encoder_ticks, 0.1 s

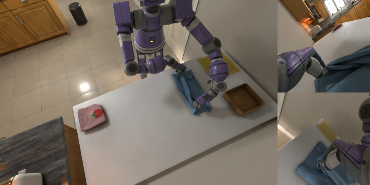R joints 77 5 -105 105 37 -46 10, 250 203 858, 21 7 -97, -21 98 3, 0, tips 18 41 123, 16 57 124, 7 45 63, -11 43 56. L joints 62 43 -57 54 -55 56 88, 540 238 840, 13 -28 -95, -37 88 -31, 0, tips 16 -40 123, 17 -56 125, 7 -45 63, -10 -43 56. Torso joints 493. Base. Camera 888 -149 1833, -47 -2 -88, 13 99 -9
2924,2099,850,3248,2465,1522,2161,0,18,41,123,16,57,124,7,45,63,-11,43,56,2749,2539,1404,2658,1421,2684,3052,0,16,-40,123,17,-56,125,7,-45,63,-10,-43,56,493,0,0,2048

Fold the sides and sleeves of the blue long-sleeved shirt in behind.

2911,2103,845,3260,2429,1499,2177,0,20,73,106,22,25,106,6,45,63,-11,43,56,2749,2538,1404,2657,1421,2685,3052,0,20,-72,106,22,-24,106,7,-45,63,-10,-43,56,493,0,0,2048
